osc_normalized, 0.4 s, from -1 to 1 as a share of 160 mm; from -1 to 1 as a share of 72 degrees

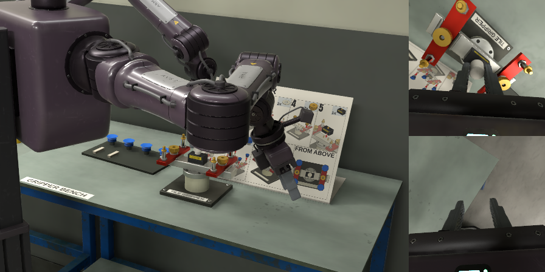R 393 -404 182, 37 -20 -91, -49 -87 0, 43. L 463 -8 146, 0 0 -100, -86 52 0, 24. Base. Camera -486 -1145 714, 61 71 -35, 77 -64 3

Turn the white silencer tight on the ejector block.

[0.000, 0.000, 0.000, 0.000, 0.000, 0.000, 0.21, 0.000, 0.000, 0.000, 0.002, -0.003, -0.614, 0.58, 0.000, 0.000, 0.000]
